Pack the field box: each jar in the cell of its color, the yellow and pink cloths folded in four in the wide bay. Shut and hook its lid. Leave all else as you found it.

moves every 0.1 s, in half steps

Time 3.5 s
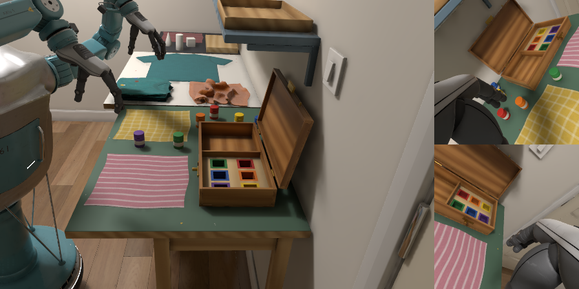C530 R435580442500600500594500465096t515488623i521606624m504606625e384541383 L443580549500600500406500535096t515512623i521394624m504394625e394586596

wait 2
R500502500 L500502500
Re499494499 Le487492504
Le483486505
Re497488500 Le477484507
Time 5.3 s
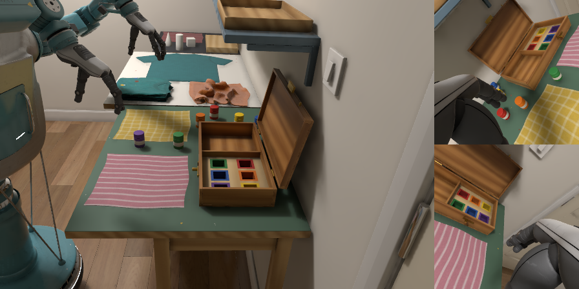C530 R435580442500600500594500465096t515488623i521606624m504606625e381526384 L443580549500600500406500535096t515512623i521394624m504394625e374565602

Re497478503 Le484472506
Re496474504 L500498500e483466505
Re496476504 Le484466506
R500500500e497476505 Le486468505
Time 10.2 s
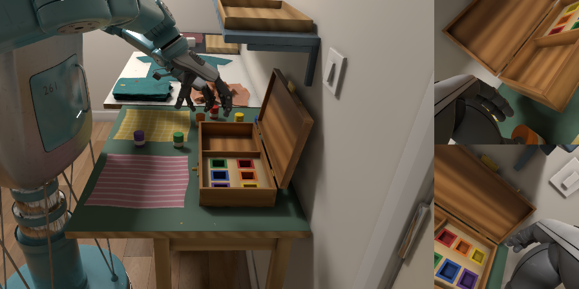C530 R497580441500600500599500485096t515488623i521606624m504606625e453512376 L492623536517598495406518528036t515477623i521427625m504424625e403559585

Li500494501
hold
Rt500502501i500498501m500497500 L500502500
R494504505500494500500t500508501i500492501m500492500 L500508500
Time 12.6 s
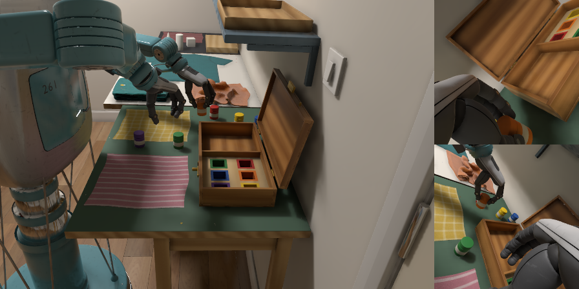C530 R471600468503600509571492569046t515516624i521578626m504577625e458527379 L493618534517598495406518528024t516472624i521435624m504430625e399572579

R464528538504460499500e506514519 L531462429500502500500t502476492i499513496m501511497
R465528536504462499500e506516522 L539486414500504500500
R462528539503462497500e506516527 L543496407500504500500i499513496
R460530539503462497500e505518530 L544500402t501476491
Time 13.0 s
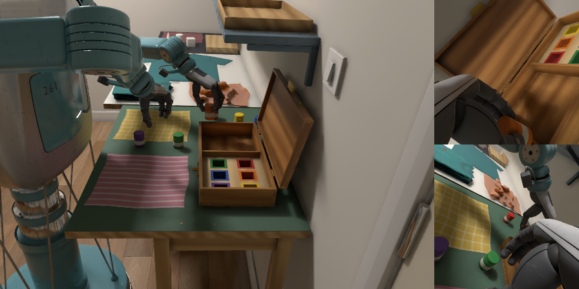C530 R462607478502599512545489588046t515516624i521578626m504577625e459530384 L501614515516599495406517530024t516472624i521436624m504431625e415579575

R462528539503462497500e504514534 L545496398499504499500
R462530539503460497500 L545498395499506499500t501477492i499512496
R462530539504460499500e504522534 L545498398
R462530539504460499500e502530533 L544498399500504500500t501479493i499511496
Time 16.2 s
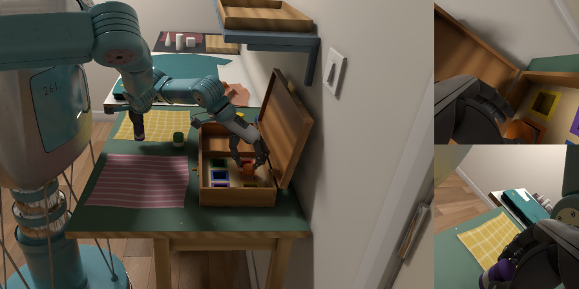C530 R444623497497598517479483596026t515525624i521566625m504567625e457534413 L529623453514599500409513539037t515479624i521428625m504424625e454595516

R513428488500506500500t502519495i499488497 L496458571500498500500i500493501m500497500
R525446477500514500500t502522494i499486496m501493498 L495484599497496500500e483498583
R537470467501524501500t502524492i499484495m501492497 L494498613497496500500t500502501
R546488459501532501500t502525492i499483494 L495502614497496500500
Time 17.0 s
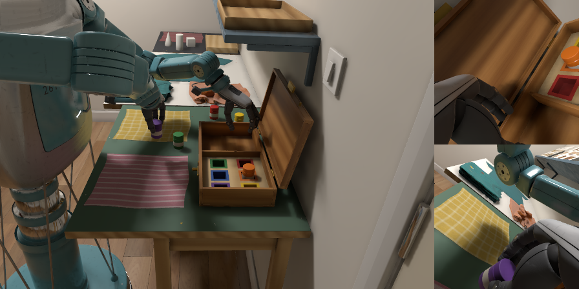C530 R463613480503598518519482596026t515525624i521566625m504567625e460539384 L526619497515599497407515534046t515484625i521423626m504423625e442591549

R558500445500536500500t502524492i499485495e489534437 L495502614
R558500445500536500500 L495502614499496499500
R560498447499538499500 L496502616497496500500
R560500447499538499500 L498504615497496500500
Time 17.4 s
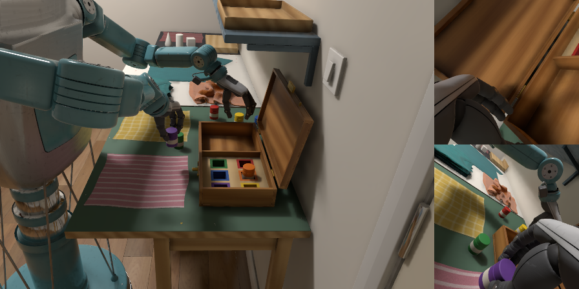C530 R475613468508598516545482588026t515526624i521566625m504567625e457546372 L526619522516599496407517532046t515484625i521423626m504423625e433584564

R560500447500538500500 L507504607497496500500
R558500445500538500500 L513508596
R558500445500538500500 L512516567499498499500
R560500447500538500500e490506477 L508520539
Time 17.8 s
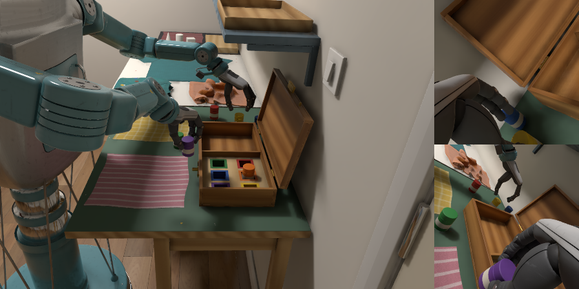C530 R488613456512598513567482572026t515526624i521566625m504567625e454550364 L528622539517598494406518530046t515484625i521423626m504423625e429578571

R560500447500538500500 L503516516
R560500447499536499500 L501506504
R558500445499536499500
R557498446500538500500
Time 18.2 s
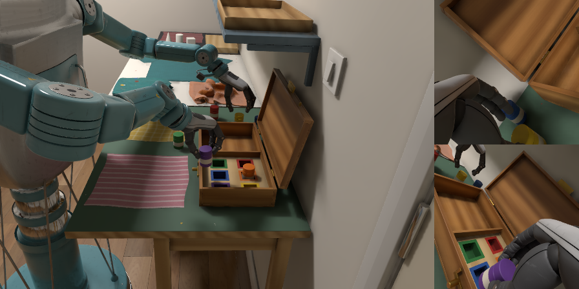C530 R501613445515598509584482551026t515526624i521566625m504567625e452551360 L528623540517598495406518530046t515484625i521423626m504423625e428578571

R551500455500538500500
R542506463500534500500e501506504
R531522472499522499500
R525538477499510499500
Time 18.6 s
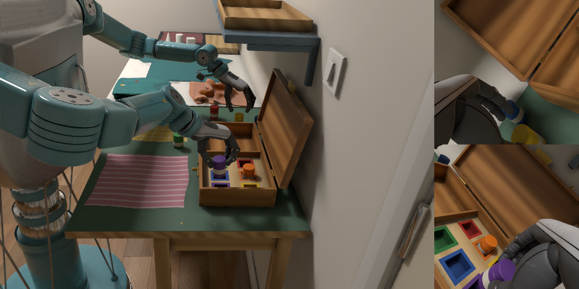C530 R509616437517598506593482533026t515526624i521566625m504567625e452553360 L528623540517598495406518530046t515484625i521423626m504423625e428578571

R515542487
R504534496t501520494i500487496m500494498
R499518501t500516496i500490498m500495499
hold
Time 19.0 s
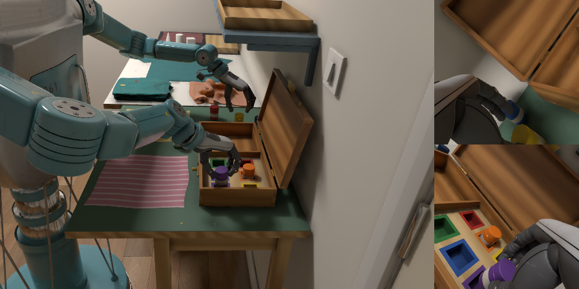C530 R510622436517598506593482533026t515525624i521566625m504567625e451558361 L528623540517598495406518530046t515484625i521423626m504423625e428578571

Ri499490497
R500500500t501515496
hold
R501504501498500504500t502514496i500491497m501496498 L500508500
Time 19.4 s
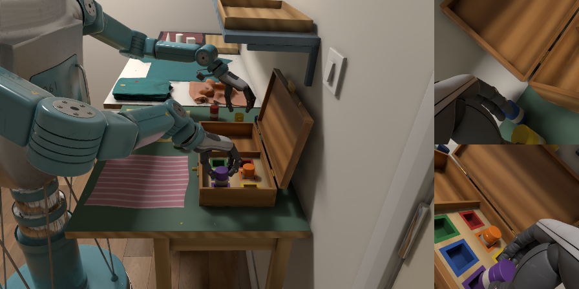C530 R510622436516598506593483533026t514525624i521566625m504567625e451558361 L528623540517598495406518530046t515484625i521423626m504423625e428578571

R501510501498500507500 L500516500
R501522501t502516496i500490497m501495498 L499530499
R501530501t501513497i499492498m500496499 L499538499t500496500i500504500m500503500
R500532500t500504500i499497500m500499500 L500534500t500491500i500510500m500509500
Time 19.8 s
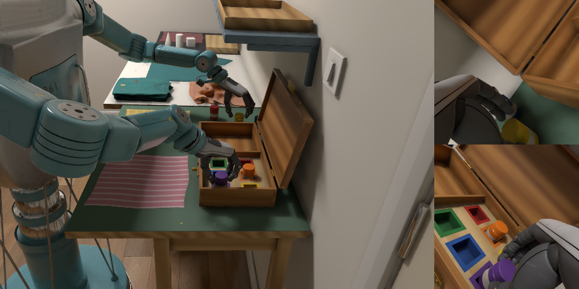C530 R510627436514599505593485533027t515525624i521566625m504567625e451560363 L528629540517598495406518530042t515482625i521425626m504424625e428581570

R500526500t500499500i500501500m500501500e500508508 L500524500t500487500i500512500m500512500
Rt500499500i500501500m500501500e501502504 Lt500492499i499505499m500503500
Rt500499500i500502500m500502500 L499504501t500499500i500503500m500501500
R500488500t500498500i500502500m500503500 Lt501491497i499507498m500504498
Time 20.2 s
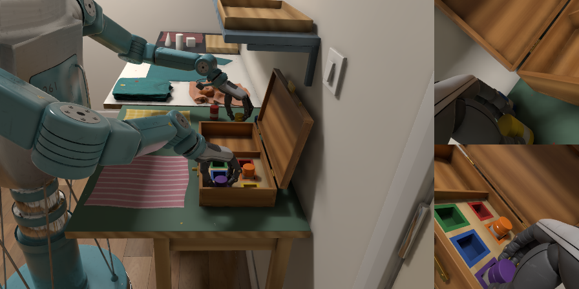C530 R510630436514599505593485533031t515523624i521568625m504569625e451561363 L528632540517598495406518530029t515476625i521432626m504430626e428582569

R500472500t500497500i500503500m500504500 L500498500t502482495i499515496m500509497
R494452511m500503500 L500486500t503472490i499520493m501511496
R489442518499500501500t500499500i500503500 L500476500t502472490
R492458515 L500480500e499502499
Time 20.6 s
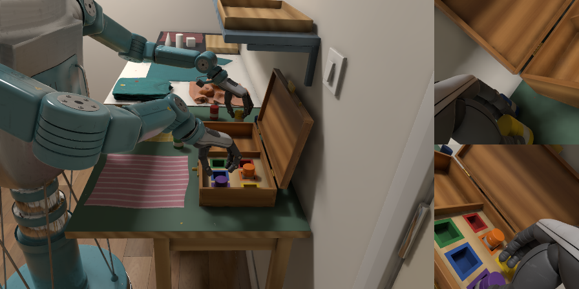C530 R509620439514599504593486533036t515520624i521571625m504573625e452556363 L528629540517598495406518530025t515474624i521435625m504432625e428581570

Ri500502500 L500492500t502476492i499516495m500508497e496518487
R497500503t501499500i500502500m500501500 L501496499t502475492m500509498e497526481
R484498527501492499500t501496500i500505500m500505500 L501468499t502476492e500508494
R466496560501482499500 L499434499t501478493i499514495m501508497
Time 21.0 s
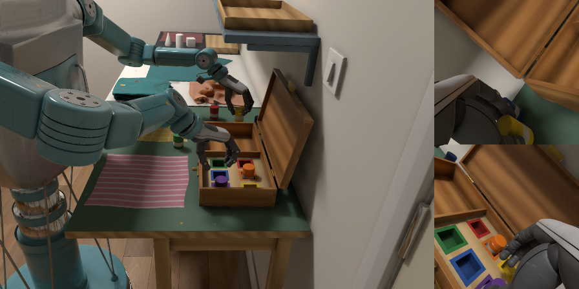C530 R507619443514599505592485536041t515519624i521575625m504575625e453555364 L528624540517598495406518530025t515474624i521435625m504432625e427584567

R452496584501476499500t500497500m500503500e515500540 L494426481t501480494i499513496m501508497
R447500593501476499500e516502550 L490444456t501482495i499512497m500507498
R447502593501478499500e515508556 L490470426500502500500i499511497
R447502593500478500500e514512560 L492490405500504500500t501483495m500506498
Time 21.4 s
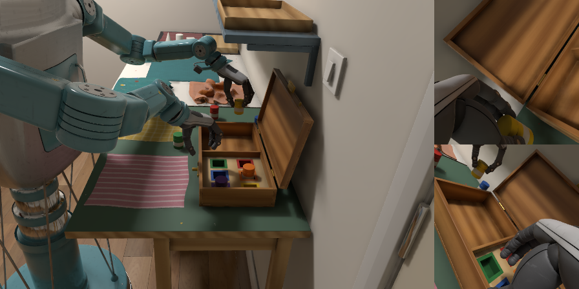C530 R496619462513599508585484551045t515517624i521577625m504577625e456556374 L526614528517598495407518531025t515474624i521435626m503432625e429582568

R447502593500478500500e511510563 L497500392499504501500
R447500593501478499500e508510566 L502500388500506500500t501484496
R445502595501478499500e503512567 L505498388500506500500t501483496
R447502593501478499500e495530566 L505498388t501482495m501507498
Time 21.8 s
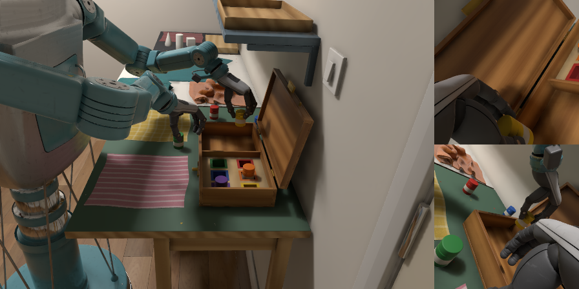C530 R484619482512599510575484564045t515517624i521577625m504577625e458559388 L526614505516598494408517534026t515474624i521435625m504432625e437589557

R453504585501478499500e484550557 L508498389500504500500
R458510573501480499500e479558548 L508498389
R469516552501486499500e478554536 L508498389499504499500
R483518532501492499500e479546522 L506500390499506499500t501483496m500506498
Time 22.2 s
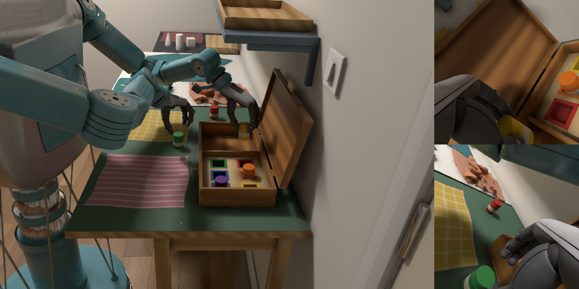C530 R477621495512599512567483572045t515517624i521577625m504577625e454569399 L528614484516598494408518536026t515474624i521435625m504432625e445594541

R492514515e485530508 L506498390t500487497i500508498m500505499
L505498388500504500500
L505498388500504500500
L506498390500504500500i499507498m501505498e536482430
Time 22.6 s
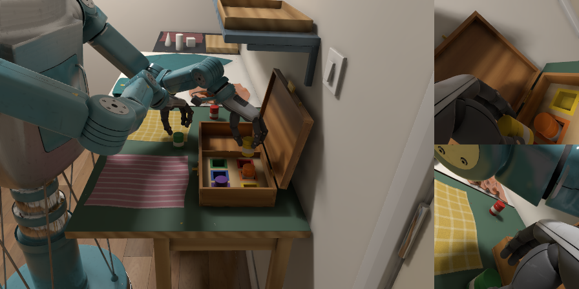C530 R476623497512598513566483573045t515517624i521577625m504577625e452573400 L529614458516598493410517539026t515475624i522435626m504432626e452595524

L505498391500504500500t501486497i499508498e545462446
L507500397499504499500t501484496i499509497m501506498e544456450
L504516418499504499500t501482495i499510497e531466459
L503534444e520478474
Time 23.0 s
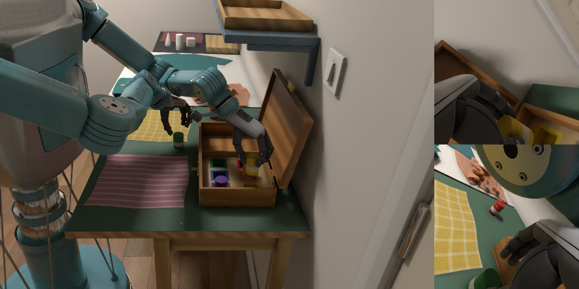C530 R476623497512598513566482573045t515517624i521577625m504577625e452573400 L530616438516598493411518542026t515474624i522435625m504432625e461587513

R500500500 L502542472t502482495i499510497m500507498e512486492
L500536492e508490503
L500522500e505494509
Lt501486497i499508498m501505498
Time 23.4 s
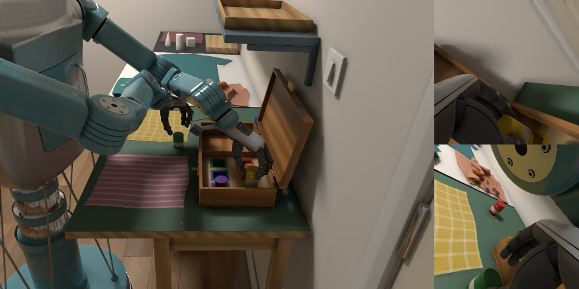C530 R476623497512598513566482573045t515517624i521577625m504577625e452573400 L530622436516598493411518541025t515474624i521435625m504432625e463585512

Lt501488497i499507498
hold
Lt501487497
L500504500503500503500
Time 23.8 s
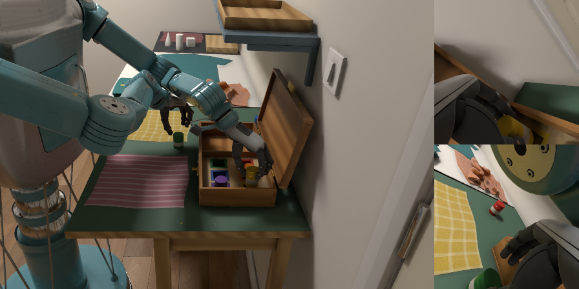C530 R476623497512598513566482573045t515517624i521577625m504577625e452573400 L530622436516598493411518542026t515475624i521435625m504432625e463585512

L500510497507500505500
L502518496e505492490
L500528497t501488497i500507498m500504499e506490497
L500532500501500501500t500495499i500503499m500502499e504492502
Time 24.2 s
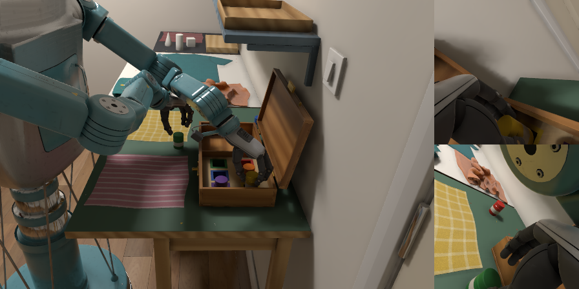C530 R476623497512598513566482573045t515517624i521577625m504577625e452573400 L530627435514599496410515542026t515475624i521435625m504432625e464583511

L500528500t500501500i500499500m500499500e504496502
L500518500t500501500m500499500e501498501
Lt500502500i500498500m500498500
L500488500t500502500i500498500m500498500
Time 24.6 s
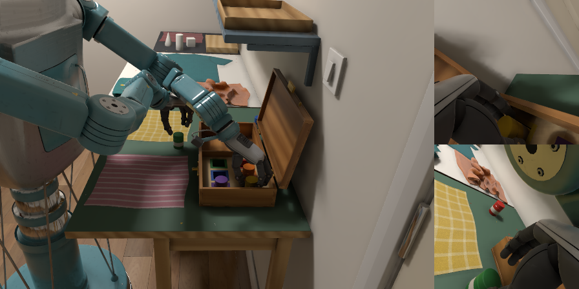C530 R476623497512598513566482573045t515517624i521577625m504577625e452573400 L530630436514599496410514542030t515477625i521433625m504430625e464583511

L499474501t500504500i500495500m500495500
L498454513t500503500i500494500m500496500
L494442527t501500500i500497500m501500500
R500506500 L488452556500498500500t501504500i500494500m500496500
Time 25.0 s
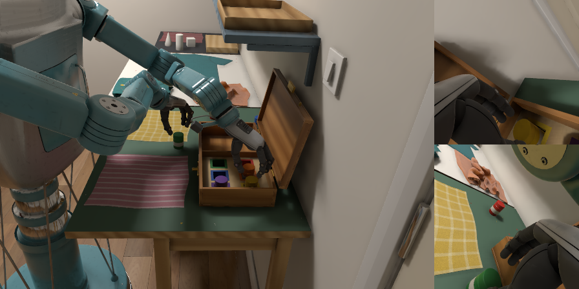C530 R476623497512598513566482573045t515517624i521577625m504577625e452573400 L529620439514599496410514542037t515480625i521428625m505427625e466580515

R500514500e490520498 L481476587499494499500i500495500
R500528500e482536500 L477496606t500504500
R500538500t500502500i500498500m500498500e474544501 L477500609499494501500
R501534501t500508500i500493500m500493500e476538503 L477502609499494501500
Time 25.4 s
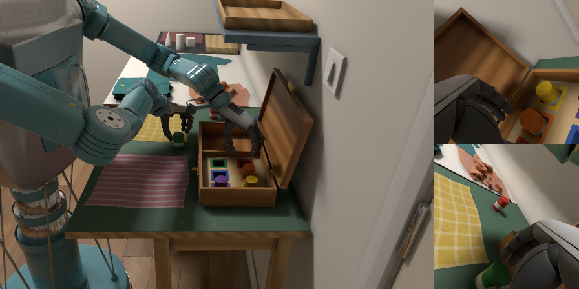C530 R476629497512598513566483573043t515517624i521576625m504576625e449579400 L525618461515599495409516538045t515483625i521423626m504423625e461581534

R500526500t500512500i500488500m500488500e480528502 L477502609500494500500
R500514500t500502500i500499500m500499500e489516499 L477502609500494500500
Rt501510498i499494499m500497499 L477500609500494500500
Rt502519495i499488497m500495498 L477502609500494500500e447466588
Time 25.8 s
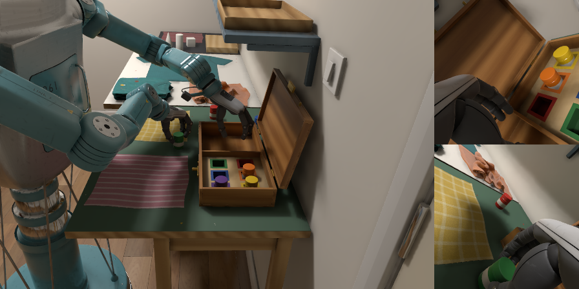C530 R476632497512598513566483573029t516526624i521570625m504570625e446583400 L520619485516599496407516534045t515484625i521423626m504423625e451578554

Rt502528491i499481495m500490497 L477502609500494500500e446458583
R500488500i499482494e497504500 L476502608500494500500
R500474500t502526491i499481494m501490497e500500497 L476502608499494501500
R500448500 L477500609
